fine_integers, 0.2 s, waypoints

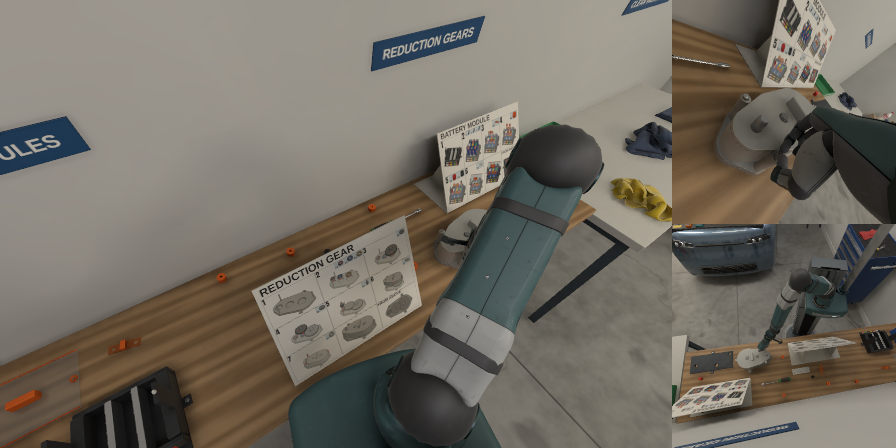R 405 -396 76, 1 -2 -100, 64 -77 2, 0, tips 17 35 106, 19 55 109, 7 44 72. Base. Head -17 50. Camera 13 150 853, 62 -19 -76, -29 -96 0
40509,-39641,7603,29368,10533,112,0,1666,3514,10626,1904,5517,10857,677,4350,7196,0,0,0,-2982,8705

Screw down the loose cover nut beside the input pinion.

40507,-39649,7549,29358,10574,115,33,2009,3714,10528,1881,5398,10717,675,4349,7163,3,0,3,-2979,8704
